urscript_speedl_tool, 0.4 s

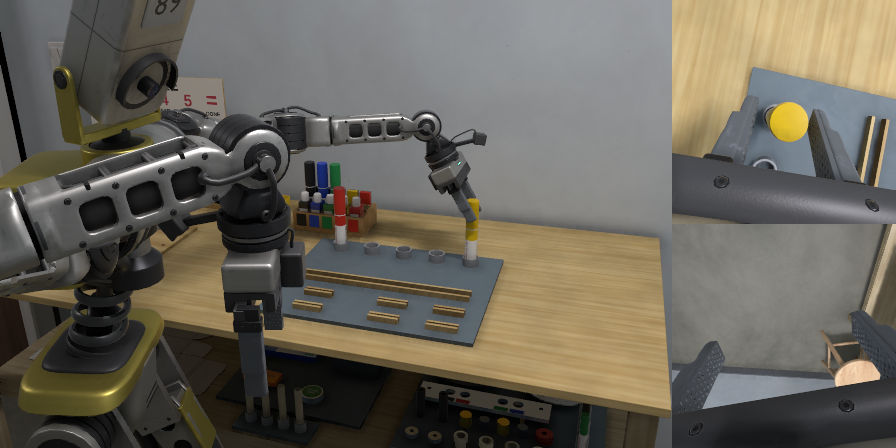R -86 397 629, 0 100 0, 6 0 100, 110. L 268 572 1415, 46 87 -18, -35 0 -94, 44. Base. Camera 1524, -1 38 92, 100 4 0

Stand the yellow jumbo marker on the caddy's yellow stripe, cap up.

speedl(in_tool([0.000, 0.000, 0.000, 0.00, 0.00, 0.00]), a=5) # right
rq_move(0) # right
speedl(in_tool([-0.001, 0.000, 0.001, 0.00, 0.00, 0.00]), a=5) # left
rq_move(216) # left
set_base([0.000, 0.000, 0.000])
